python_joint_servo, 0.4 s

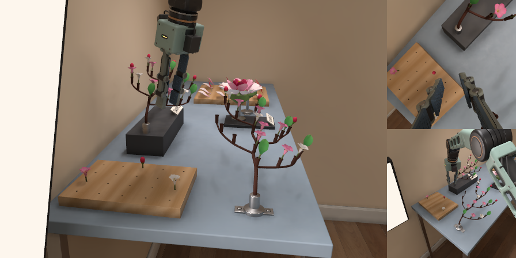R joints 12 45 -18 66 13 58 3, 660 -260 196, 21 -12 -97, -52 -85 -1, 35. Torso joints 403. Base. Camera 472 582 401, 14 -94 -31, -99 -15 1
arm.servo_j([0.208, 0.786, -0.308, 1.144, 0.221, 1.004, 0.050])
arm.gripper.move(0.035)
torso.move(0.403)
base.move(0.000, 0.000, 0.000)

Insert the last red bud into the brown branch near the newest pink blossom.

arm.servo_j([0.246, 0.940, -0.202, 0.983, 0.207, 1.022, -0.194])
